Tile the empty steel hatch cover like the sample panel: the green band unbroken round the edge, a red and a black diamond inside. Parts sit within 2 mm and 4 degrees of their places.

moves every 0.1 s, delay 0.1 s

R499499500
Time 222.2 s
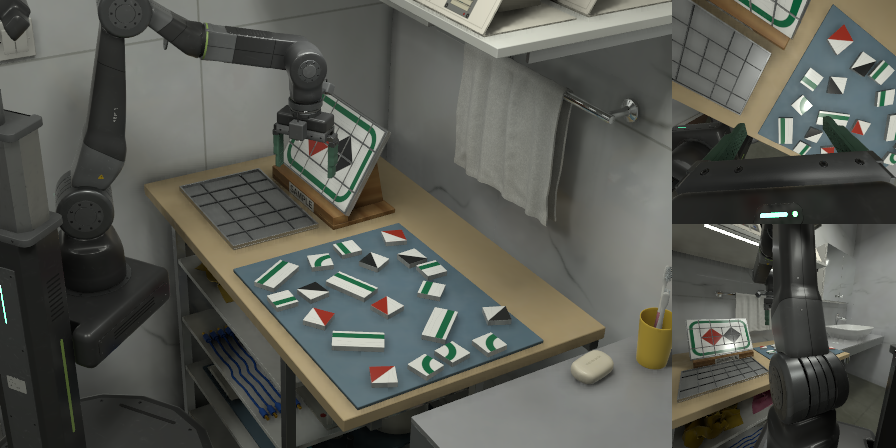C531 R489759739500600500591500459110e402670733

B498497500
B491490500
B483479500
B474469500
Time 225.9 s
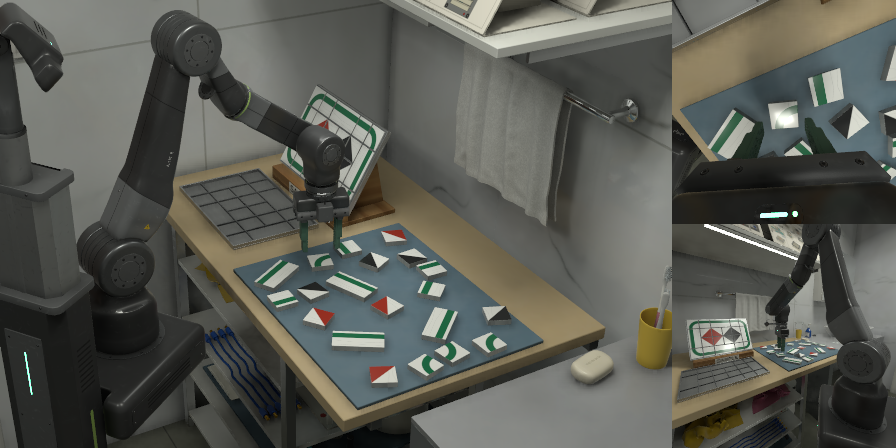C531 R497800725500600500597500525058e437676701

R499502500
hold
hold
hold
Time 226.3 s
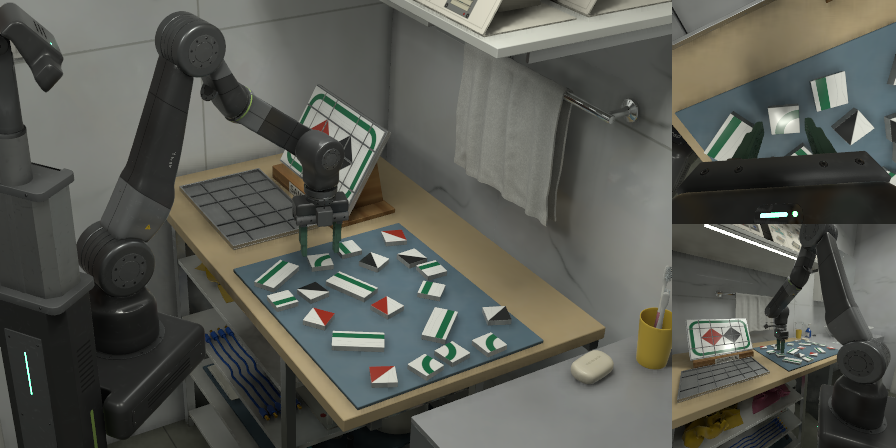C531 R497801726500600500597500525058e438677701

hold
hold
R498498500
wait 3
R500505499
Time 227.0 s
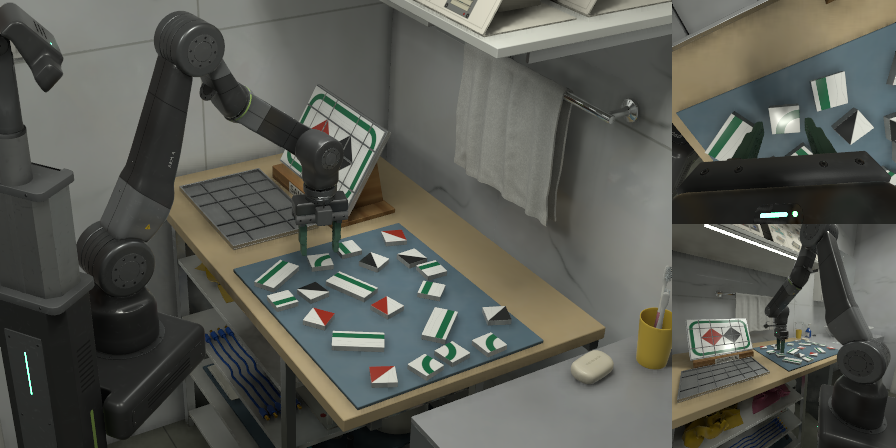C531 R497801726500600500597500525058e437676701

R500510498
R500511499
R499509500
R499507500
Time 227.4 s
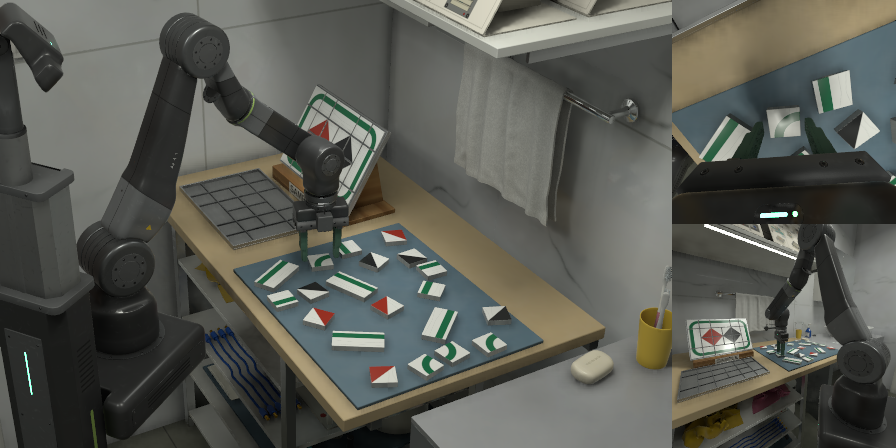C531 R497805725500600500597500525058e440678702

R499505500
hold
R499501499
hold
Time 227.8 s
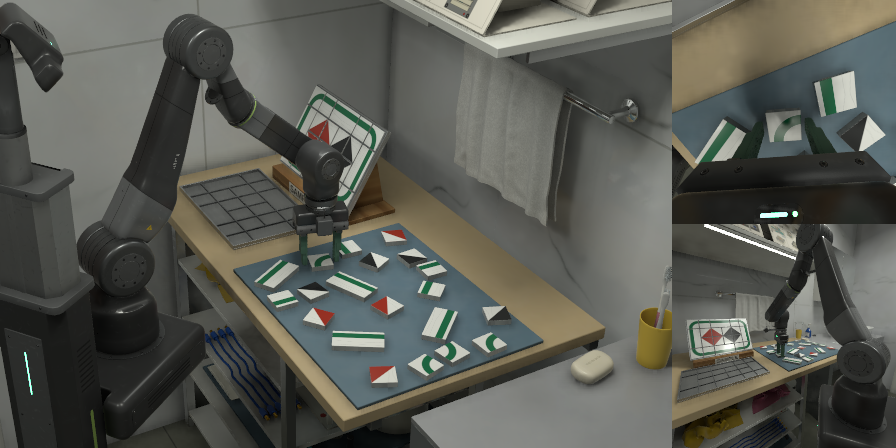C531 R497807726500600500597500525058e441679703

hold
R499499500500500499460
R499499500500500499460
R499499500501500500460
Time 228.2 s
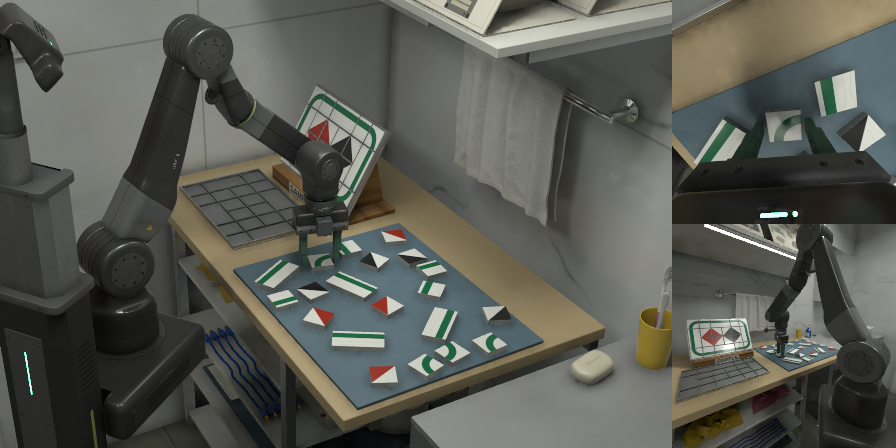C531 R497807725500600500597500525058e441679703

hold
R499499500500500500460
R499499500500500500490
R499498500500500500490
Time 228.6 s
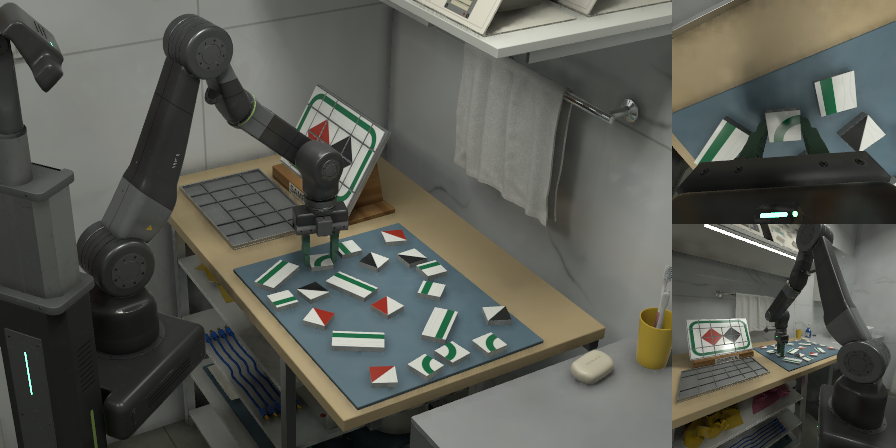C531 R497807725500600500597500525047e441678703

R499491499500500500490
R498483502
R494480512500504500500
R489481525500509500500
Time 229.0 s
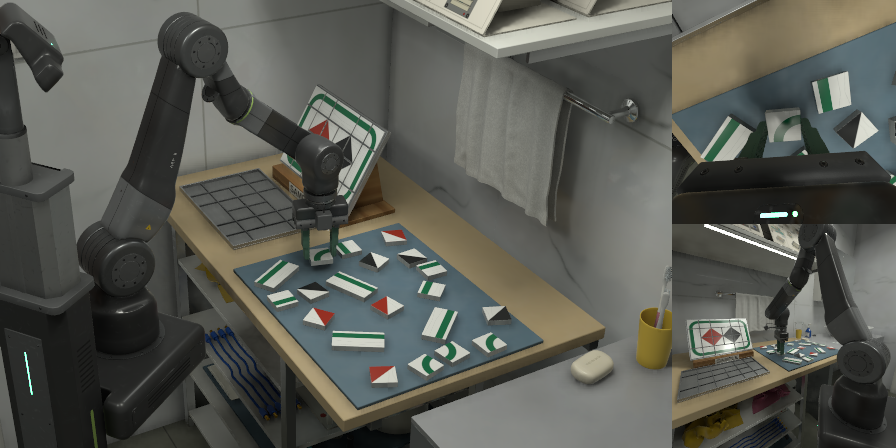C531 R496802727500600500597500523047e437677701

R484485539500514500500
R480489547500517500500
R478493551500519500500
R478495552500519500500
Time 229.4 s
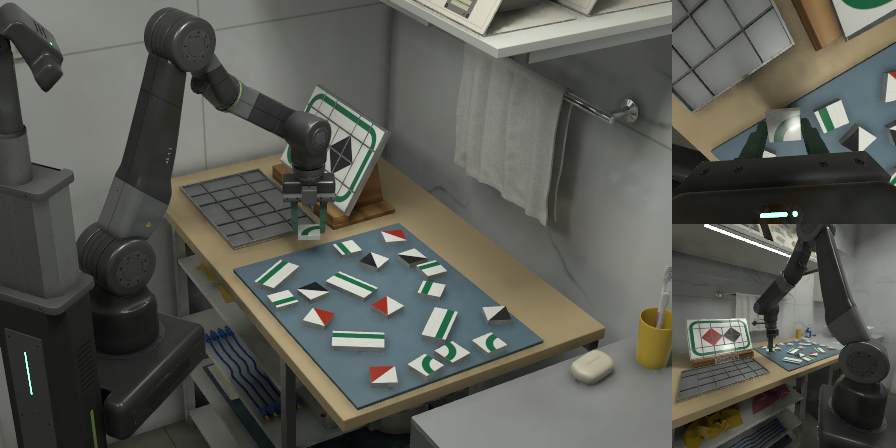C531 R490797743500600500600500503047e432676705

R478496552501519500500
R478497551501519500500
R478498551501519500500
R479498552500519501500
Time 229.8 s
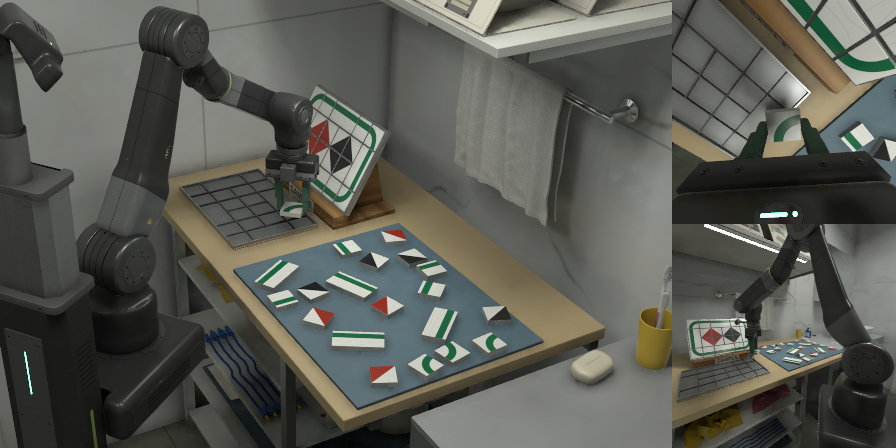C531 R480796765501600499597499475047e428678714

R479499552500519501500
R479500551501519500500
R478501551501519500500
R478502551501519500500
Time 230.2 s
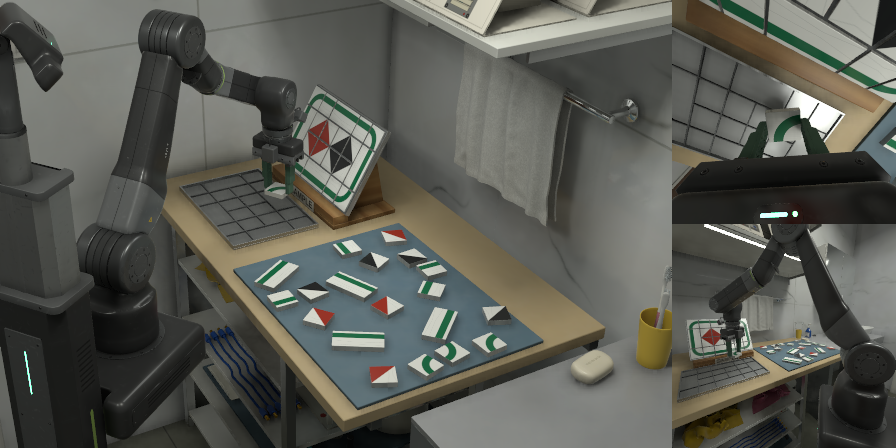C531 R471796788500600499586499448047e425683726

R478503551501519500500
R479503550501518500500
R480505549500518500500
R481507547500517500500
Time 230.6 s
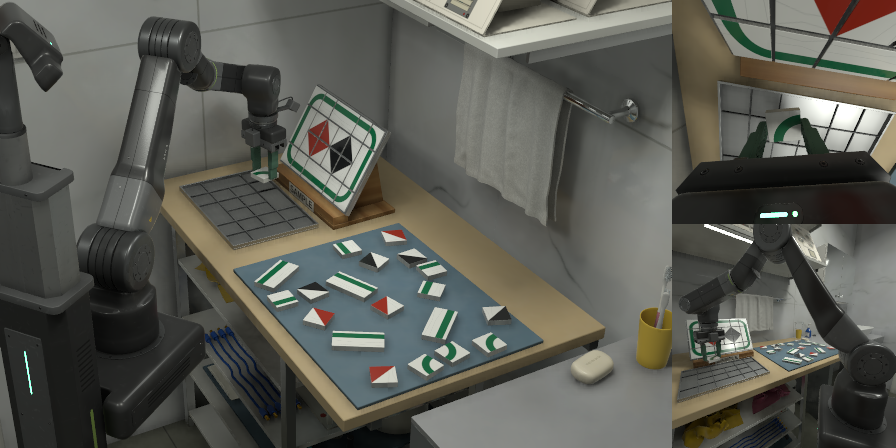C531 R460798812500600499566499425047e421693742

R483508540501515500500
R487508531501512500500
R491509520501508501500
R495509511501504501500
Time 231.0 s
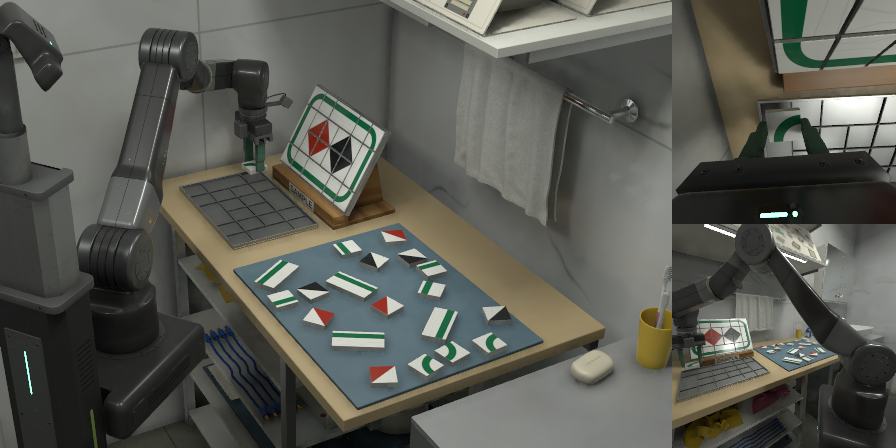C531 R454802826500600499551499414047e419702751

R498505504
hold
hold
hold
hold
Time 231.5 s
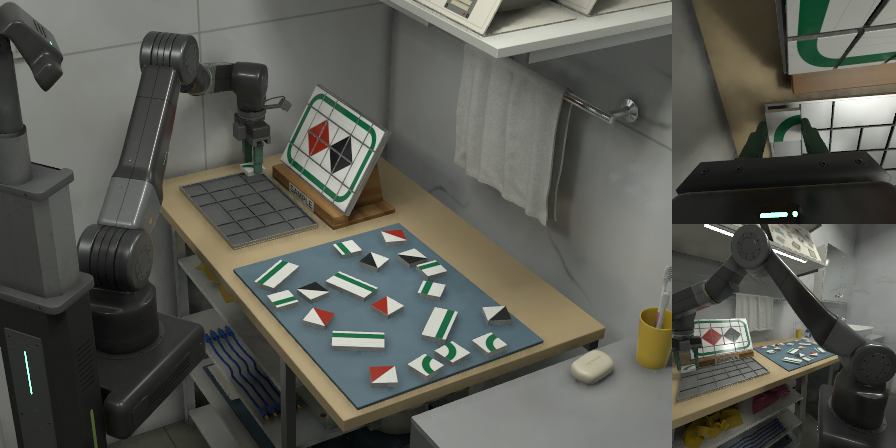C531 R453803827500600500550500413047e419703752

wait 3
R501501498
R501504497500501500500
R500506498
R499506499
R499506499
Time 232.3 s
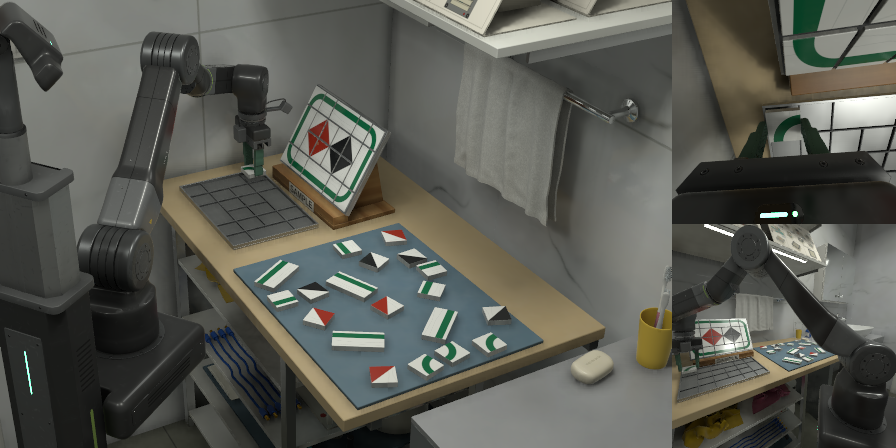C531 R454805827500600500549500413047e419704752

R500505499
R500503499
R500502499
hold
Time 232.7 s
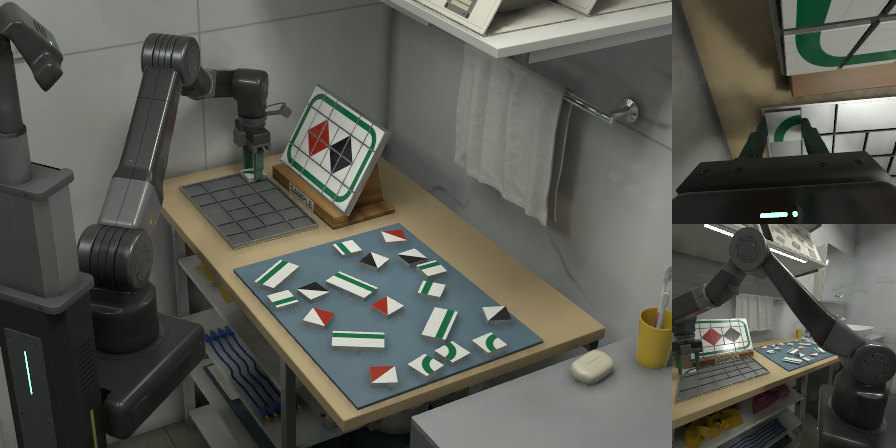C531 R454807827500600500549500413047e419704753

hold
R500499499
hold
R500499499500500500511
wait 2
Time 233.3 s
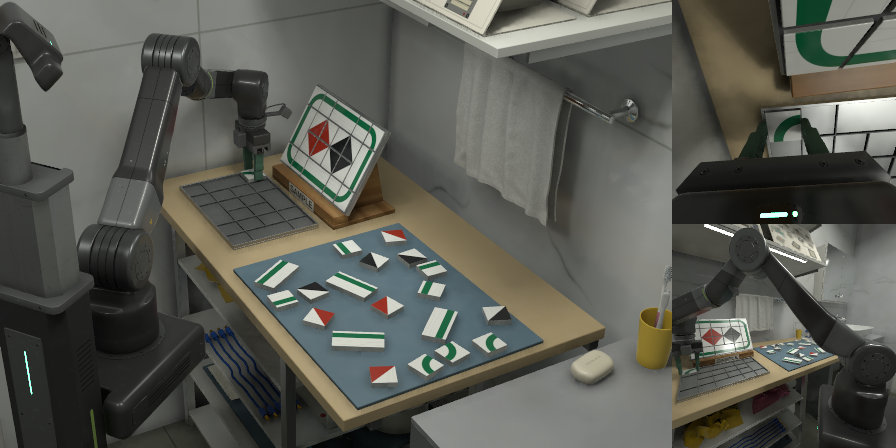C531 R454808827500600500549500413053e420705753

hold
R500498499
R500492499
R501484497
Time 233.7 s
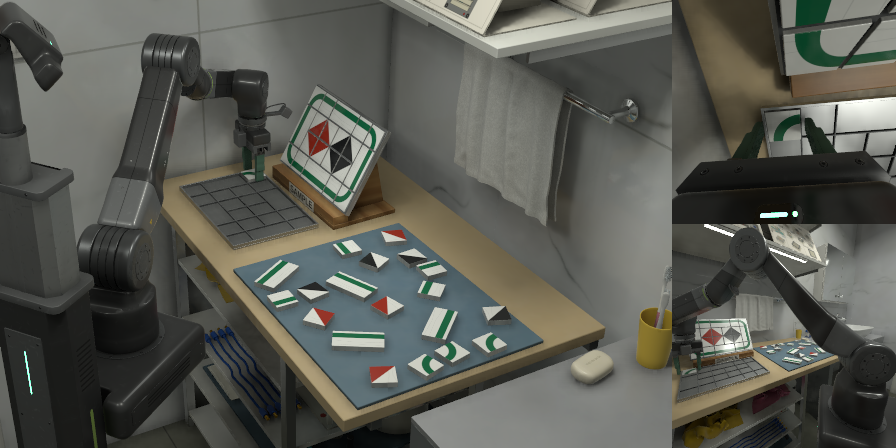C531 R454807827500600500549500413058e419704753

R507482486500499500500
R514484474
R521488463500499500500
R525490456
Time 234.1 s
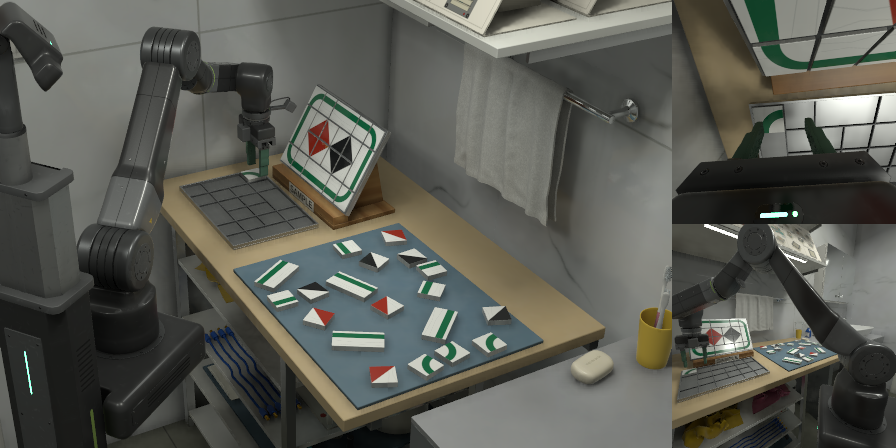C531 R459800818500600500550500414058e422697746

R526491453500499500500
R526493453500498500500
R526494453
R526495453499499500500
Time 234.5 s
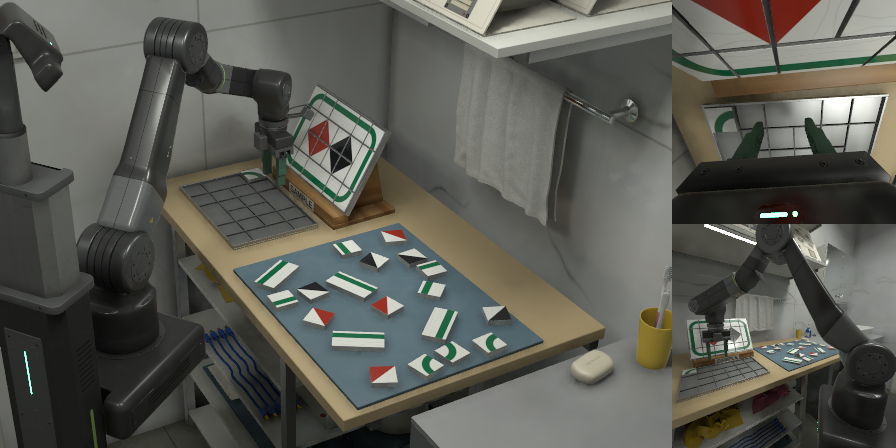C531 R469798800499600500552501415058e425691737

R526495453499499499500
R526496453500498499500
R526496453
R526496453499499500500
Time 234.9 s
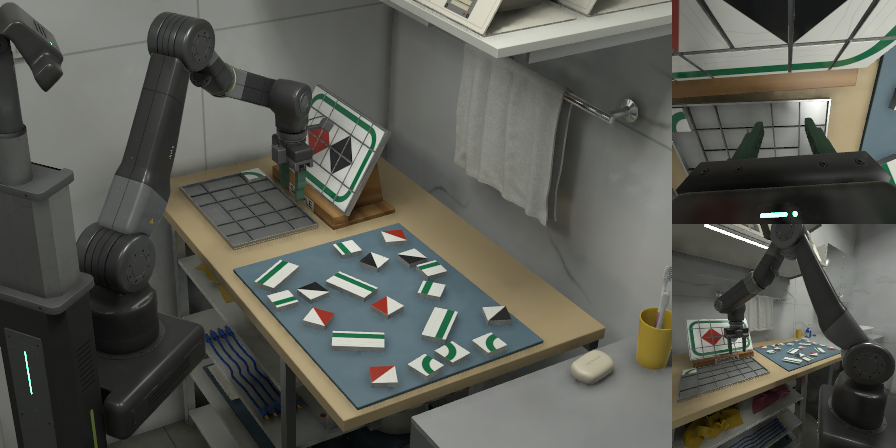C531 R483796778500600500554500416058e431684723

R526497453499499500500
R526497453500498500500
R526497453
R526497453499499499500
